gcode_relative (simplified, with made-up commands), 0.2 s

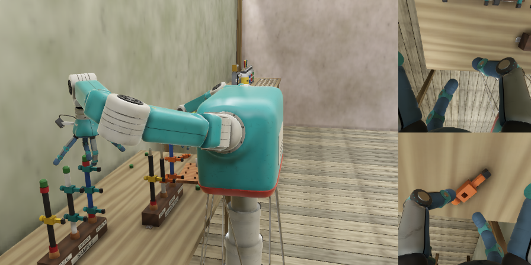R 448 -656 69, 0 0 -100, 79 -61 0, 35, tips 0 -24 123, 96 0 109, 0 24 123, -90 0 114. L 392 359 366, 0 0 -100, 75 -66 0, 30, tips 0 22 123, 96 0 109, 0 -22 123, -96 0 108. Base. Camera -191 1226 728, 27 -92 -28, -96 -28 -2

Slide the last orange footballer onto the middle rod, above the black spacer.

T1 G91 G1 X0.3 Y0.4 Z0.3 A0.0 B0.0 C0.0 S34.7
T2 G91 G1 X-1.1 Y0.8 Z0.1 A0.0 B0.0 C0.0 S30.9
M100 (base) -0.6 -1.4 1.3
